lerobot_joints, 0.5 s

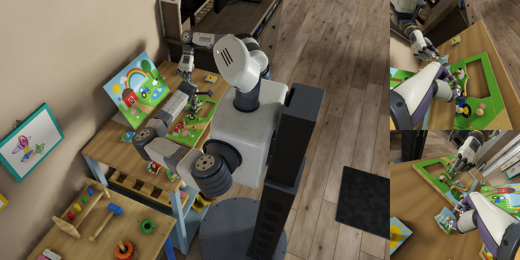R joints 67 63 -76 54 122 -94 -112, 501 -483 45, -1 4 -100, -18 98 4, 7, tips 15 31 124, 15 63 126, 6 43 74, -10 41 66, -21 39 59. L joints 68 -16 -91 77 51 -55 28, 393 -316 45, 2 -3 -100, -33 94 -4, 1, tips 16 -35 124, 16 -57 125, 6 -45 62, -10 -42 56, -22 -41 51. Torso joints 583. Base. Camera -130 685 1108, 31 -59 -74, -91 -42 -5
{"right_j1.pos": 66.8, "right_j2.pos": 62.7, "right_j3.pos": -75.5, "right_j4.pos": 53.8, "right_j5.pos": 121.9, "right_j6.pos": -93.7, "right_j7.pos": -112.4, "right_grip.pos": 8, "right_thumb_x.pos": 15.0, "right_thumb_y.pos": 30.6, "right_thumb_z.pos": 124.4, "right_index_x.pos": 15.3, "right_index_y.pos": 62.6, "right_index_z.pos": 125.5, "right_middle_x.pos": 6.2, "right_middle_y.pos": 43.1, "right_middle_z.pos": 73.8, "right_ring_x.pos": -10.0, "right_ring_y.pos": 40.5, "right_ring_z.pos": 65.8, "right_little_x.pos": -21.1, "right_little_y.pos": 39.4, "right_little_z.pos": 59.1, "left_j1.pos": 67.7, "left_j2.pos": -15.5, "left_j3.pos": -90.8, "left_j4.pos": 77.4, "left_j5.pos": 50.7, "left_j6.pos": -54.7, "left_j7.pos": 27.7, "left_grip.pos": 1, "left_thumb_x.pos": 15.5, "left_thumb_y.pos": -34.9, "left_thumb_z.pos": 124.1, "left_index_x.pos": 16.0, "left_index_y.pos": -57.0, "left_index_z.pos": 125.1, "left_middle_x.pos": 6.4, "left_middle_y.pos": -45.2, "left_middle_z.pos": 62.2, "left_ring_x.pos": -9.9, "left_ring_y.pos": -42.0, "left_ring_z.pos": 56.1, "left_little_x.pos": -21.7, "left_little_y.pos": -41.5, "left_little_z.pos": 50.8, "t1.pos": 583.0, "forward.pos": 0.0, "left.pos": 0.0, "turn_left.pos": 0.0}

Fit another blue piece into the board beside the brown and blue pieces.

{"right_j1.pos": 66.6, "right_j2.pos": 61.4, "right_j3.pos": -78.9, "right_j4.pos": 51.5, "right_j5.pos": 123.6, "right_j6.pos": -91.7, "right_j7.pos": -115.0, "right_grip.pos": 0, "right_thumb_x.pos": 15.1, "right_thumb_y.pos": 36.3, "right_thumb_z.pos": 124.5, "right_index_x.pos": 16.3, "right_index_y.pos": 54.2, "right_index_z.pos": 125.1, "right_middle_x.pos": 6.3, "right_middle_y.pos": 43.2, "right_middle_z.pos": 73.6, "right_ring_x.pos": -10.0, "right_ring_y.pos": 40.6, "right_ring_z.pos": 65.5, "right_little_x.pos": -20.8, "right_little_y.pos": 39.4, "right_little_z.pos": 59.1, "left_j1.pos": 66.7, "left_j2.pos": -15.7, "left_j3.pos": -91.5, "left_j4.pos": 76.2, "left_j5.pos": 50.4, "left_j6.pos": -53.6, "left_j7.pos": 27.0, "left_grip.pos": 0, "left_thumb_x.pos": 15.6, "left_thumb_y.pos": -35.8, "left_thumb_z.pos": 123.6, "left_index_x.pos": 16.0, "left_index_y.pos": -56.0, "left_index_z.pos": 124.6, "left_middle_x.pos": 6.4, "left_middle_y.pos": -45.3, "left_middle_z.pos": 62.2, "left_ring_x.pos": -10.0, "left_ring_y.pos": -42.2, "left_ring_z.pos": 56.0, "left_little_x.pos": -21.2, "left_little_y.pos": -41.0, "left_little_z.pos": 51.0, "t1.pos": 582.6, "forward.pos": 0.0, "left.pos": 0.1, "turn_left.pos": 0.0}
